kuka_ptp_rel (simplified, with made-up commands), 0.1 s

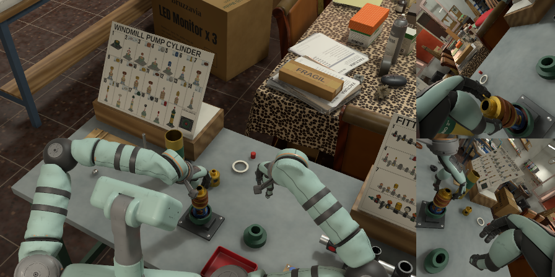R joints 111 117 -49 125 144 -94 52, 419 -303 240, 0 0 -100, 94 35 0, 33, tips 13 17 104, 20 62 106, 5 62 105. L joints 134 35 -77 105 107 -87 98, 466 -118 156, 0 0 -100, -85 53 0, 42, tips 12 -12 105, 20 -67 106, 5 -67 105. Torso joints 100. Base. Camera -414 -245 1214, 72 8 -69, 10 -100 -1

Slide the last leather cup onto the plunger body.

R: GRIP(33.0)
L: GRIP(61.4)
L: SET_thumb({thumb_x 0.5, thumb_y 1.4, thumb_z 0.0})
L: SET_index({index_x 0.0, index_y -1.4, index_z -0.5})
L: SET_middle({middle_x 0.0, middle_y -1.5, middle_z 0.0})
